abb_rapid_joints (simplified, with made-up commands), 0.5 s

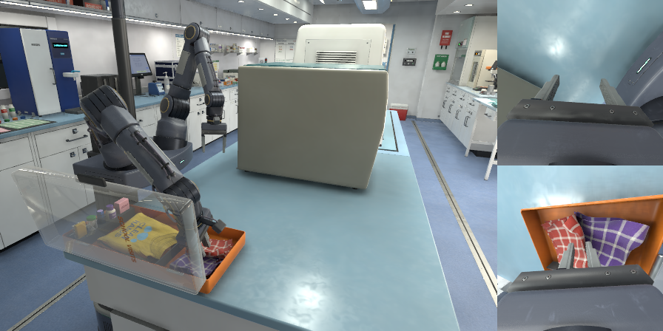R joints 37 57 14 64 -9 61 -24, 539 -379 51, 0 41 -91, -1 -91 -41, 22. L joints -21 15 -12 139 -24 31 -30, 286 160 160, 0 -9 -100, -87 -49 4, 79. Torso joints 595. Base. Camera 932 -1031 579, -35 87 -34, 93 38 2
T_ROB_R: MoveAbsJ [37.0,57.3,13.9,64.2,-9.3,61.4,-24.4], v10, fine, tool0;
T_ROB_R: g_MoveTo 21.6;
T_ROB_L: MoveAbsJ [-20.7,15.3,-11.6,138.7,-23.8,30.5,-30.2], v10, fine, tool0;
T_ROB_L: g_MoveTo 79.2;
Set_torso [594.8];
Set_base [0.0,0.0,0.0];

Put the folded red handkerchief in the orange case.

T_ROB_R: MoveAbsJ [31.6,49.3,9.5,69.6,-13.9,59.6,-18.4], v100, fine, tool0;
Set_base [0.0,0.1,0.0];
